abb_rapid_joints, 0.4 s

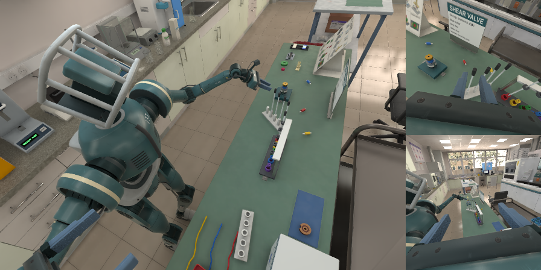R joints -15 83 69 103 -25 76 -40, 308 -331 603, 38 92 -10, 92 -36 15, 110. L joints 7 52 24 92 -129 58 -3, 526 595 236, 84 17 -52, 20 -98 0, 27. Torso joints 477. Base. Camera 512 -354 924, -27 60 -75, 95 28 -12
T_ROB_R: MoveAbsJ [-15.5,83.2,69.0,103.2,-24.7,75.7,-39.5], vmax, fine, tool0;
T_ROB_R: g_MoveTo 110.0;
T_ROB_L: MoveAbsJ [6.7,52.0,23.9,92.4,-129.0,57.9,-2.7], vmax, fine, tool0;
T_ROB_L: g_MoveTo 27.3;
Set_torso [477.0];
Set_base [0.0,0.0,0.0];

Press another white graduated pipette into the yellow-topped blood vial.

T_ROB_L: MoveAbsJ [10.4,51.2,20.0,88.4,-129.8,55.7,-2.9], vmax, fine, tool0;
Set_base [-0.1,-0.1,0.0];
